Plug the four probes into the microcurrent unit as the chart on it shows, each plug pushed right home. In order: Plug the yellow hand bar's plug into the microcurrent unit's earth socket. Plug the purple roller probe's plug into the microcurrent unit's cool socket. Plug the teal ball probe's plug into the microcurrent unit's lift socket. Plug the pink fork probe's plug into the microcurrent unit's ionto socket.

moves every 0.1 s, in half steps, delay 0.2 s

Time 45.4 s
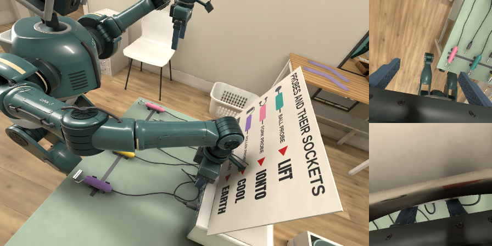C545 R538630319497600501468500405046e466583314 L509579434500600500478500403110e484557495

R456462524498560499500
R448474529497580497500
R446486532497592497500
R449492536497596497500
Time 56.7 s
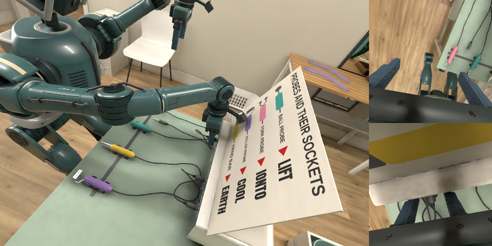C545 R554631361518598494467500406046e475583337 L509579434500600500478500403110e484557495

R463462513500546500500
R448466516500570500500
R442476522500586500500
R441488524498594499500
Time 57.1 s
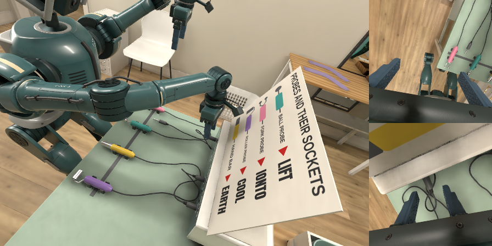C545 R548623363516598490445500416046e473578336 L509579434500600500478500403110e484557495

R444494523500596500500
R445498524500596500500
R449500525499596502500e498486516
R453502526500598500500e499486514
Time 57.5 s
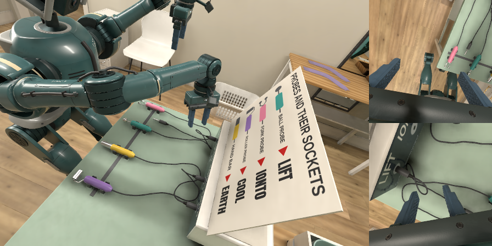C545 R535621368506598482404501472046e471573335 L509579434500600500478500403110e484557495

R453504526500598500500
R453508526500598500500
R457510528500598500500
R457512528500598500500
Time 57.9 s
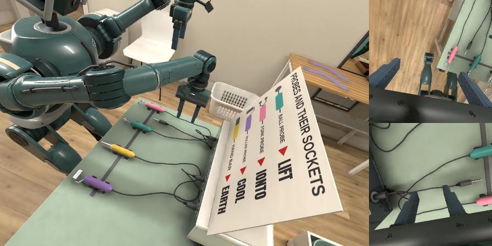C545 R525622374492598483410500543046e471570338 L509579434500600500478500403110e484557495

R458514529500596500500
R460520529500596500500e491490484
R461526528500598500500
R464532525500590500500
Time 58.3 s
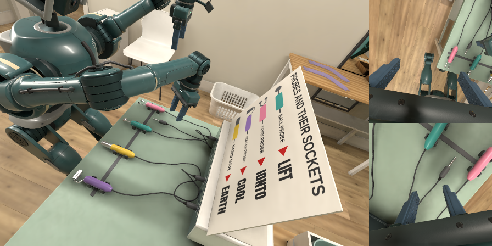C545 R516625381483598493461500592046e470570335 L509579434500600500478500403110e484557495

R470538520499578502500
R481536516499556502500
R490530509500534500500
R495518502500518500500
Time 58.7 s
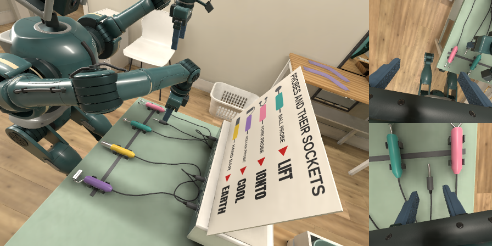C545 R509632386481598504523500597046e468568331 L509579434500600500478500403110e484557495

hold
R500500500
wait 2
R498504499
R497512497
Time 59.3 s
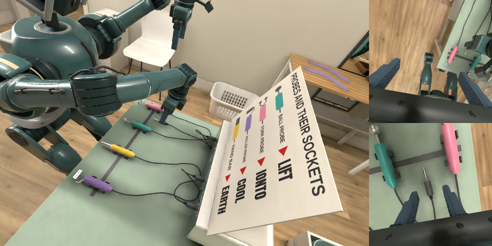C545 R508635387482598506534500594046e468569329 L509579434500600500478500403110e484557495

R497522497501498498500
R497532497
R497530497
R499522497
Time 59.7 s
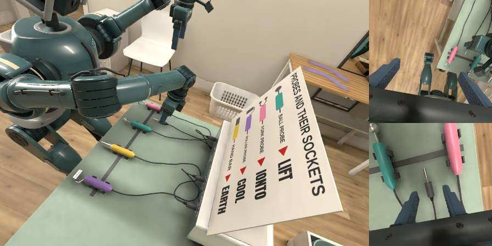C545 R507638386482598506533500594046e468570328 L509579434500600500478500403110e484557495

R500512500
R500504500
R500500500500498500500
hold
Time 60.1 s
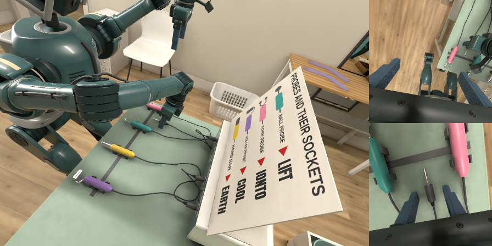C545 R507643386482598506533500594046e469572328 L509579434500600500478500403110e484557495

R500500500500500500460
R500500500500500500460
R500500500500500500460
R500500500500500500466
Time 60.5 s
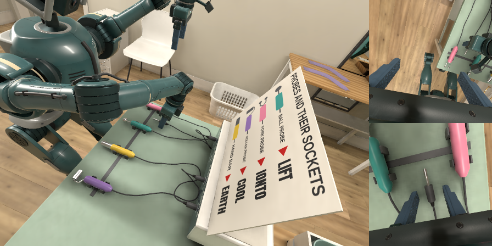C545 R507643386482598506532500595043e469572328 L509579434500600500478500403110e484557495

hold
hold
hold
R500492500
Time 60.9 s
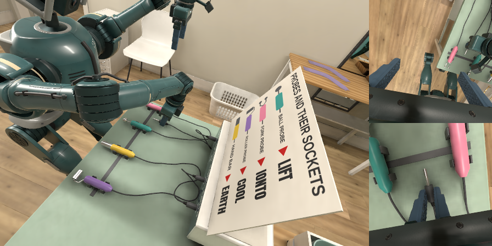C545 R507643386482598506532500595014e469572328 L509579434500600500478500403110e484557495

R501480498500498500500
R502462494500484500500
R504446489500466500500
R506444479500444500500
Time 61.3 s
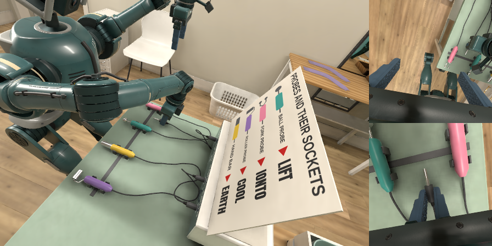C545 R507641386482598506532500595014e468572328 L509579434500600500478500403110e484557495

R510452470500424500500e496488505
R514464465500414500500e499492504
R514474465499410502500e498498499
R516484461499408502500e498504493
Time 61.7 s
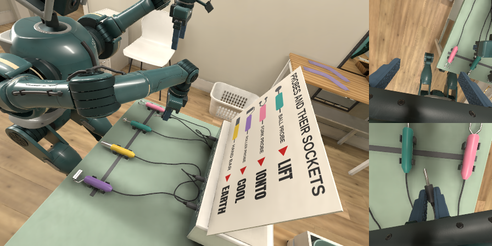C545 R508630381482598499492500600014e467569328 L509579434500600500478500403110e484557495

R516488459500410500500e498504488
R517492457500408500500e493502480
R518494460502410501500e492502477
R521496459502410501500
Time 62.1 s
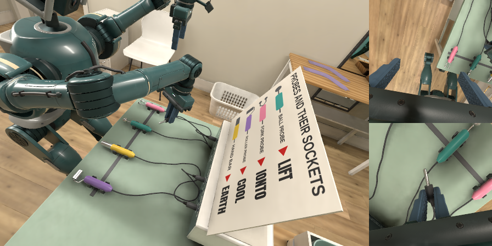C545 R512625373486598487431500573014e467569327 L509579434500600500478500403110e484557495

R521500459500410500500
R523502458500408500500
R525504458500410500500
R530506456500412500500
